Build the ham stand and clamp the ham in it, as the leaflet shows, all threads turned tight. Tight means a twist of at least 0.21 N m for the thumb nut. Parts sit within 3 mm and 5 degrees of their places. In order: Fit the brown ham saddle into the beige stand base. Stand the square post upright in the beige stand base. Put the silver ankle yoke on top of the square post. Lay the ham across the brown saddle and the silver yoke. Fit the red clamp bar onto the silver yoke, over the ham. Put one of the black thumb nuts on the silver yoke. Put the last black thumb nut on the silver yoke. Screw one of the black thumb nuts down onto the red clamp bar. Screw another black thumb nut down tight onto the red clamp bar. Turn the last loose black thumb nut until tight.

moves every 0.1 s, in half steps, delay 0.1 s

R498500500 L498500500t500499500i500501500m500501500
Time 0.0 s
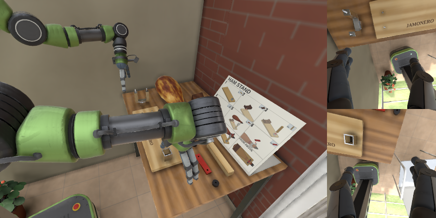C538 R508609326500600500559500419126t500425646i512574647m488574647e437537289 L448600441502600501508501400126t500575645i512426647m488426647e377529407

L496504501502506498500t500495500i500505500m500505500
L493508507509516497500t500495500i500505500m500505500
L488516514517536495500t500495500i500505500m500505500
L482524523524558492500t500495500i500504500m500504500
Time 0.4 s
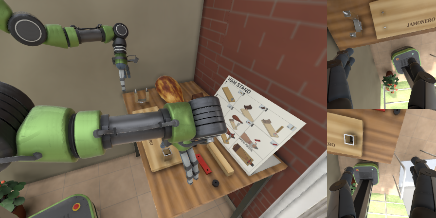C538 R508609326500600500559500419126t500425646i512574647m488574647e437537289 L447600442503600503503503400122t500570646i512431647m488431647e377529407

L475526530529578486500t500495501i500503501m500503501
L468526533531594483500t500485503i500512502m500512502
L466520533531602481500t500495501i500504501m500504501
L465516529531606481500t500488501i500509501m500509501
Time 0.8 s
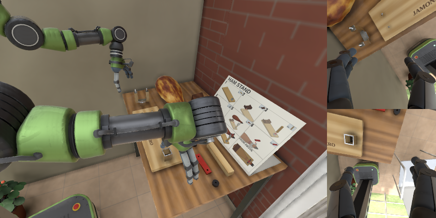C538 R509609326500600500559500419126t500425646i512574647m488574647e437537289 L444604447515598515464519409104t500560648i512439648m488439648e375532404

L465512527529608482500t500507497i500495498m500495498
L468510525529610484500t500508498
L470506525526610490500
L470506523525612494500
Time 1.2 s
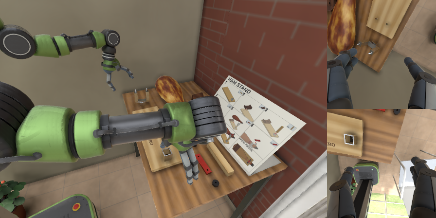C538 R508609326500600500559500419126t500425646i512574647m488574647e437537289 L440606452534593516423537448109t500564646i512437647m488437647e367539400

L472504524525612498500
L470504521524612502500
L472502522523612506500
L474504520522612512500
